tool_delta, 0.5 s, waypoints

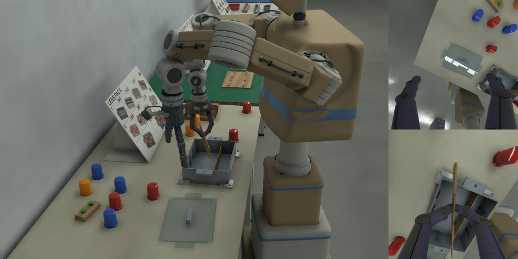R 3 819 1540, 6 100 0, 99 -6 15, 0, tips 0 -6 145, 0 7 146. L -77 625 1080, 0 100 0, -34 0 94, 126, tips 0 75 146, 0 -74 147. Base. Camera 933, -2 46 89, 100 4 0

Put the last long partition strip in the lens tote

R454489501500500511501t500524485i500462473 L500499501500500500500 B500500500
